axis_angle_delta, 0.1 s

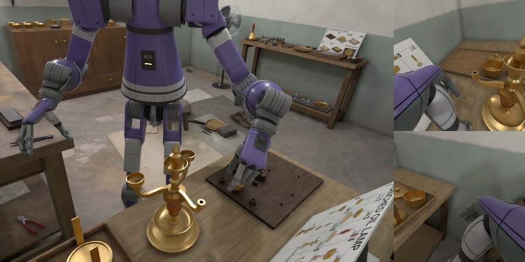R 358 -242 926, 26 34 -90, 79 -62 0, 96, tips 15 -12 123, 21 106 124, 4 106 125, -13 107 122. L 485 288 947, -4 -39 -92, -100 6 1, 34, tips 15 -13 124, 15 -80 126, 6 -44 74, -10 -40 66. Base. Camera 1003 184 1365, -87 1 -49, -2 100 7

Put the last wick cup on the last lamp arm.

right position: 0.0 0.0 0.0; rotation: 0.27 -0.25 -0.93 0.1; thumb: 0.0 0.0 0.0
left position: -3.4 3.1 -2.0; rotation: -0.02 -0.04 1.00 7.5; gripper: 3.4; thumb: 0.0 0.0 0.0; index: 0.0 0.0 0.0; middle: 0.0 0.0 0.0; ring: 0.0 0.0 0.0
base: 0.0 0.0 0.0
